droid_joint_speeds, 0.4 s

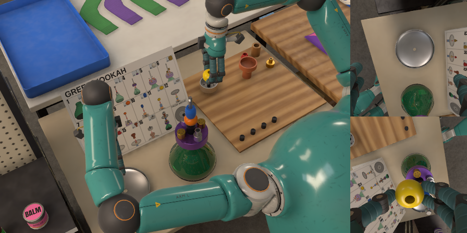R joints 157 40 -82 83 -53 94 103, 422 64 381, 3 9 -100, -92 39 0, 34, tips 0 -26 145, 12 26 146, -12 25 147. L joints 131 103 -81 103 -70 103 10, 453 404 274, 1 0 -100, 93 -36 0, 126, tips 0 75 145, 12 -74 147, -12 -74 147. Torso joints 348. Base. Camera -228 661 1231, 53 -37 -76, -63 -78 -5

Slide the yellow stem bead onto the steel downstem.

[0.08, -0.62, 0.00, -0.72, -0.02, 0.07, -0.06, 0.85, 0.000, 0.000, 0.000, 0.000, 0.000, 0.000, 0.000, 0.000, 0.000, 0.00, 0.00, 0.00, 0.00, 0.00, 0.00, 0.00, 0.00, 0.000, 0.000, 0.000, 0.000, 0.000, 0.000, 0.000, 0.000, 0.000, 0.000, 0.000, 0.000, 0.000]
